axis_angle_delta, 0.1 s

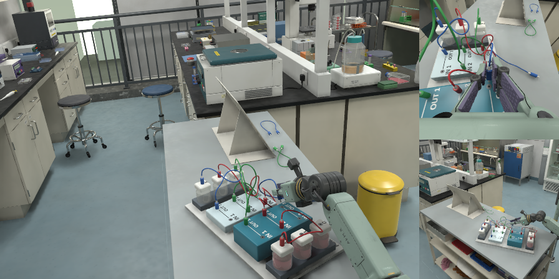R 647 -318 119, 23 -83 -52, -96 -26 0, 11. Base. Camera 938 646 750, -9 -91 -41, -99 13 -8

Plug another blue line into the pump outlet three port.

position: -0.2 0.4 -1.2; rotation: -0.91 -0.31 -0.27 1.4; gripper: 0.9
base: 0.0 0.0 0.0
